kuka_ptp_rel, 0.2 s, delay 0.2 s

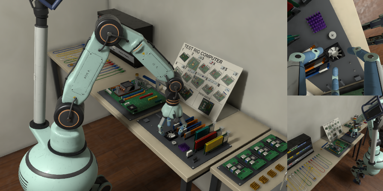R joints 28 13 115 8 42 -152, 357 -192 42, 0 0 -100, -49 87 0, 72, tips 0 -44 146, 38 22 146, -38 22 146. Torso joints 156. Base. Camera -385 -991 891, 50 69 -52, 81 -59 0

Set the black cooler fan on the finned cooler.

PTP_REL {A1 -0.09, A2 1.29, A3 0.38, A4 0.27, A5 -1.70, A6 -0.27}
GRIP(72.5)
